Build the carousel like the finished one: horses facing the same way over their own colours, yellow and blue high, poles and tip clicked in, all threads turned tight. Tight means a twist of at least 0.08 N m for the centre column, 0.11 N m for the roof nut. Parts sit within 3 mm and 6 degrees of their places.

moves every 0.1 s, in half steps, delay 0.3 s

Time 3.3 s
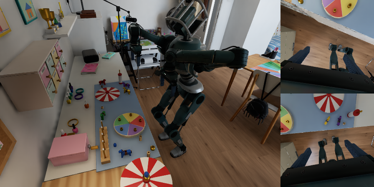C536 R491617512499600499463500593110e487576587 L540631439501600500462500592110e611571418

hold
R500494500 L500494500
R500480500e500482500 L500480500e500482500
R500466500e500464500 L500466500e500464500
R500462500e498458501 L500462500e499458498
R500470500e498468501 L500470500e499466498
R500484500e500482500 L500484500e500482500
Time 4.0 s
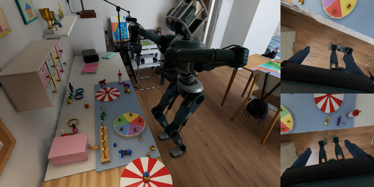C536 R491614512499600499463501593110e488575587 L539628439501600500462500592110e611570418

hold
L500500500
hold
hold
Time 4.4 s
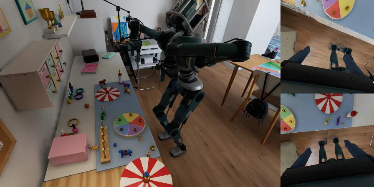C536 R491609512499600499463500593110e487568587 L540623439501600500462500592110e611562417

hold
B501501501
B503504503
B506509506
B508513508
B511516511
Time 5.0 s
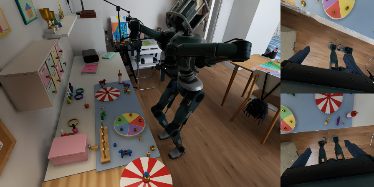C536 R491609512499600499462501593110e487568586 L540623439501600500462500592110e611563417

B513519513
B515523515
B517526517
B519529519
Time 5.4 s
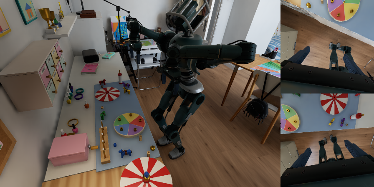C536 R491609502499600499460501592110e485568578 L541623431501600500459500591110e613563412

B520531521
B521533522
B522535523
B524537525
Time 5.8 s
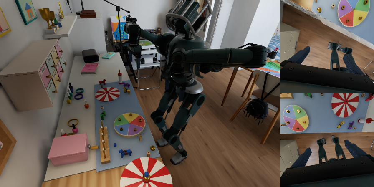C536 R491609486499600499456501590110e481568560 L544623417501600500455500589110e617563400

B525538526
B525539526
B525539525
B525539526
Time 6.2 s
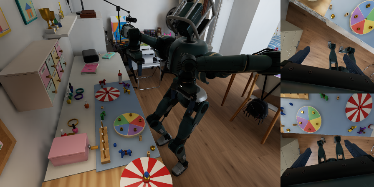C536 R492609457499600499449500586110e477568534 L551623393501600500448500585110e624563385

B525539526
B524538525
B523537524
B522535523
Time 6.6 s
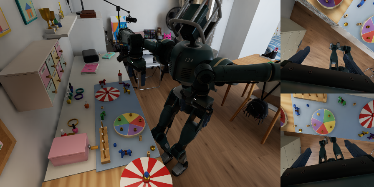C536 R495609430499600499442500581110e474568505 L559623370501600500441500581110e633563368

B521533522
B520531521
B519528519
B517525517
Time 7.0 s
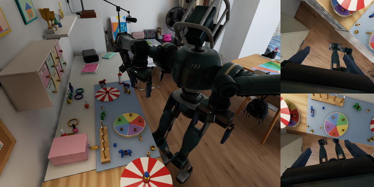C536 R501609405499600499436500577110e474568478 L569623350501600500436500577110e643563353

B515522515
B512519513
B510516510
B508512508
